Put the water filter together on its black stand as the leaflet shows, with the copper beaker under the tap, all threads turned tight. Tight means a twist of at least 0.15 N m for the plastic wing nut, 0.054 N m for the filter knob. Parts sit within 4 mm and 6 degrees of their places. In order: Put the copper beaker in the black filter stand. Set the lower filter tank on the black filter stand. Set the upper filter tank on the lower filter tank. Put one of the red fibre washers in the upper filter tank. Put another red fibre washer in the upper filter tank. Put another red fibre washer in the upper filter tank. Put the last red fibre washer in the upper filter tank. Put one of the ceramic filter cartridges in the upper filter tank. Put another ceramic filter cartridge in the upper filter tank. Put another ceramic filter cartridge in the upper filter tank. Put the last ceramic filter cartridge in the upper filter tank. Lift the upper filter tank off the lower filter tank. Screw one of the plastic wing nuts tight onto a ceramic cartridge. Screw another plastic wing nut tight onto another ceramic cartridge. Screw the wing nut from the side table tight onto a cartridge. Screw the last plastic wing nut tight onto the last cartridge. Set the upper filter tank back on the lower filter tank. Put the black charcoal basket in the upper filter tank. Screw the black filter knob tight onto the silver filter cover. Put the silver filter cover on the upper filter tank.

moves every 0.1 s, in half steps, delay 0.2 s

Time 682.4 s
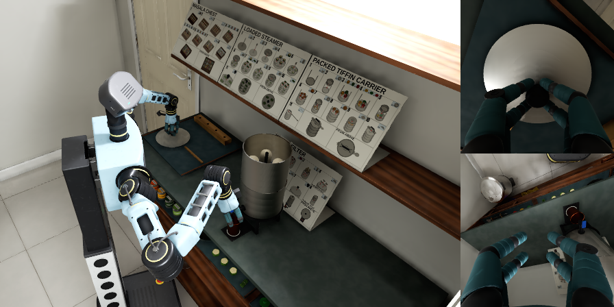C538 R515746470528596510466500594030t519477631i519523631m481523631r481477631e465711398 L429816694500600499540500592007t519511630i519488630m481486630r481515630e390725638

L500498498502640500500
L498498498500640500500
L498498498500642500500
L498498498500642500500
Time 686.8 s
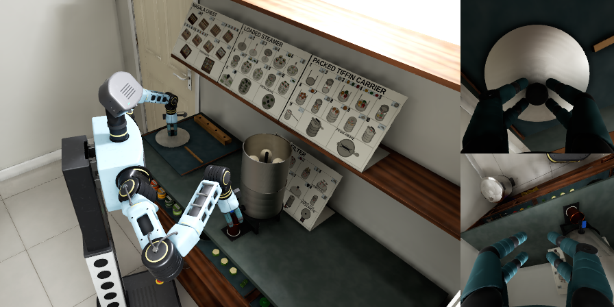C538 R515746470528596510466500594030t519477631i519523631m481523631r481477631e465711398 L429815694500600500527500404026t519521631i519479631m481479631r481521631e389725638

L500498498500358500500
L498498498500358500500
L498498498500358500500e506494502
L498498498500358500500
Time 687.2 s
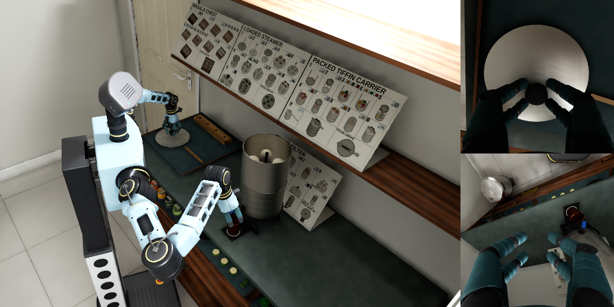C538 R515746470528596510466500594030t519477631i519523631m481523631r481477631e465711398 L429815694500600500589500455026t519521631i519479631m481479631r481521631e389725638

L500498498500358500500
L498500498500358500500
L498498498500358502500
L498498498500358502500
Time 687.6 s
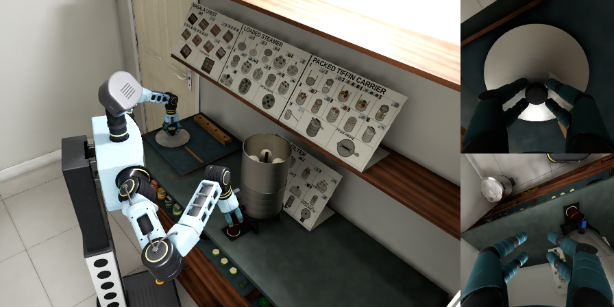C538 R515746470528596510466500594030t519477631i519523631m481523631r481477631e465711398 L429815694501600500594500535026t519521631i519479631m481479631r481521631e389725638

L498498498500358500500
L500498498500356500500
L500498498500356500500
L500498498500358500500
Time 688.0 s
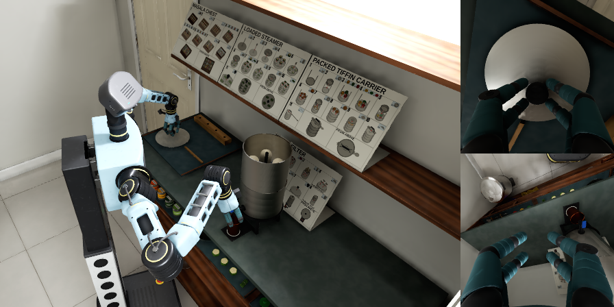C538 R515746470528596510466500594030t519477631i519523631m481523631r481477631e465711398 L429815694500600500537500593026t519521631i519479631m481479631r481521631e389725638

L498498498500358500500
L498498498500358500500
L498498498500358500500
L498498498500358500500
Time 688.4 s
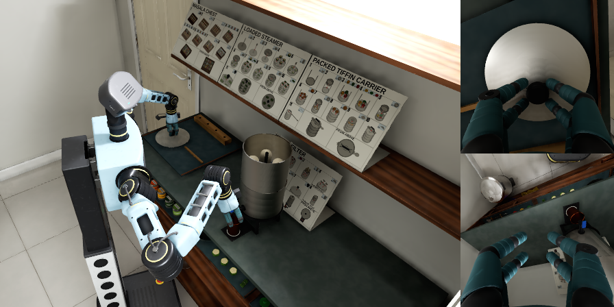C538 R515746470528596510466500594030t519477631i519523631m481523631r481477631e465711398 L429815694500600500456500590026t519521631i519479631m481479631r481521631e389725638

L498498498500358500500
L498498498500358500500
L498498498500358500500
L498498498500358500500
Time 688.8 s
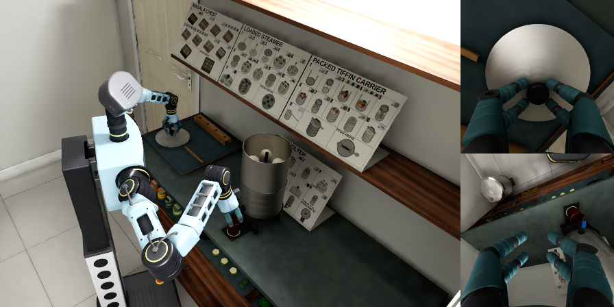C538 R515746470528596510466500594030t519477631i519523631m481523631r481477631e465711398 L429815694500600500404500528026t519521631i519479631m481479631r481521631e389725638

L498498498500368500500e506494502
L498498498500408500500
L500498498
L498498498500484500500
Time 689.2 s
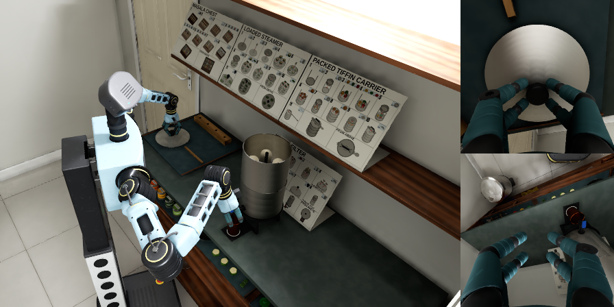C538 R515746470528596510466500594030t519477631i519523631m481523631r481477631e465711398 L429815694500600500413500451026t519521631i519479631m481479631r481521631e389725638

hold
hold
Li500502500m500501500r500499500
Lt500496500i500506500m500505500r500495500
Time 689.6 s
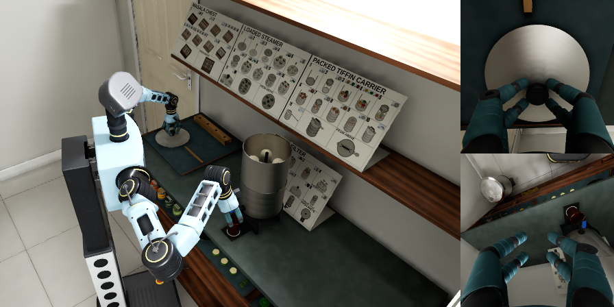C538 R515746470528596510466500594030t519477631i519523631m481523631r481477631e465711398 L428815694500600500420500440026t519521631i519479631m481479631r481521631e390724638

hold
Lt500496500i500506500m500505500r500495500
Lt500496500i500506500m500505500r500495500
Lt500496501i500506500m500505500r500499500
Lt500496501i500500499m500500499
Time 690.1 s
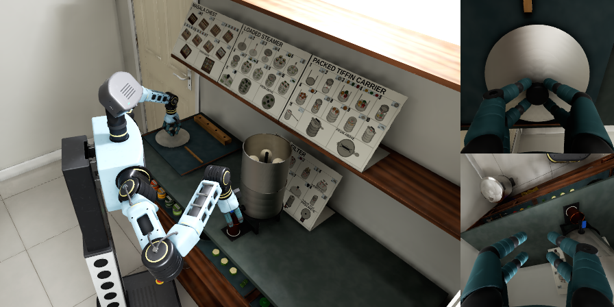C538 R515746470528596510466500594030t519477631i519523631m481523631r481477631e465711398 L428815694500600500420500440016t519517631i519484631m481483631r481517631e390724638

Lt500497498i500508497m500507497r500492497
Lt500491495i500517492m500516493r500482492
Lt500488493i500522489m500522490r500477489
Lt500489495i500521490r500479490
hold
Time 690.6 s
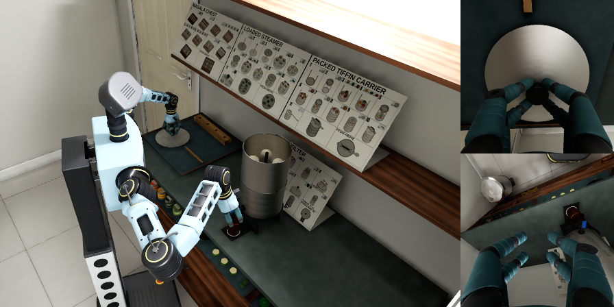C538 R515746470528596510466500594030t519477631i519523631m481523631r481477631e465711398 L428815694500600500420500440011t519514630i519487631m481485631r481515631e390724638

Lr500479490
Lt499490496i500520490m500520491r500478490
L500498498
Lt499489495m500520490
L500500498i500521489m500521490r500477489
L500500498500528498500
L498500498500570498500
L498500498500606500500
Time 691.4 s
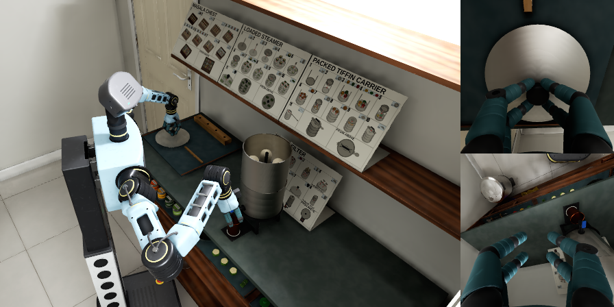C538 R515746470528596510466500594030t519477631i519523631m481523631r481477631e465711398 L429815694500600500420500440007t519512629i519489630m481487630r481514630e390724638

L498500498500626500500
L500500498500632500500
L500500498500632500500
L500500498500632500500
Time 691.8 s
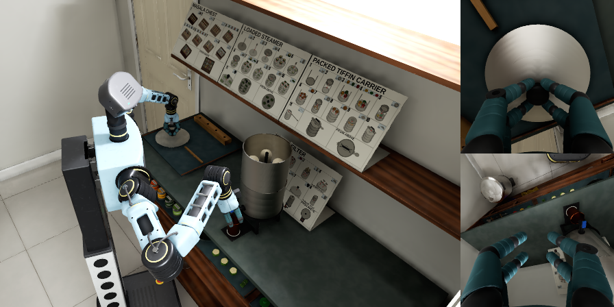C538 R515746469528596510466500594030t519477631i519523631m481523631r481477631e465711398 L429815694500600500400500495007t519512629i519489630m481488630r481514630e390724638

L500500500500632500500
L500500500500634500500
L500500500500634500500
L498500498500634500500
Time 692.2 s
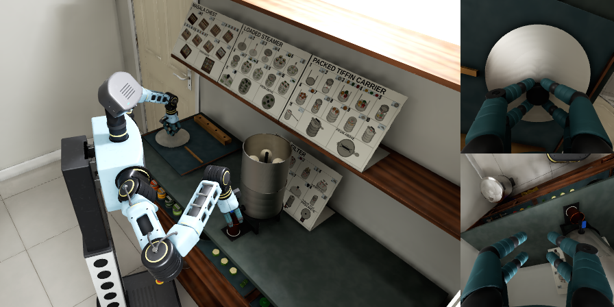C538 R515746470528596510466500594030t519477631i519523631m481523631r481477631e466711398 L428815694500600500425500566007t519512629i519489630m481488630r481514630e390725638

L498500498500632500500
L498500498500632500500
L500500498500632500500
L500500498500634500500
